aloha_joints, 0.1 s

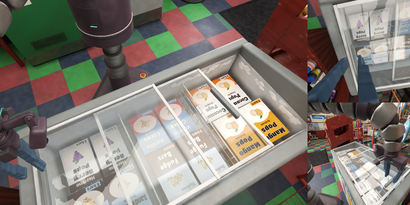R joints -30 29 17 4 9 22 -51, 758 126 891, 14 17 -98, -70 71 2, 39. Torso joints 312. Camera 769 516 1540, -47 -15 -87, -30 95 0
[-0.530, 0.509, 0.298, 0.078, 0.166, 0.388, -0.899, 0.34, 0.312]

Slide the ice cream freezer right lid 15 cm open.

[-0.523, 0.512, 0.295, 0.079, 0.179, 0.378, -0.919, 0.34, 0.312]
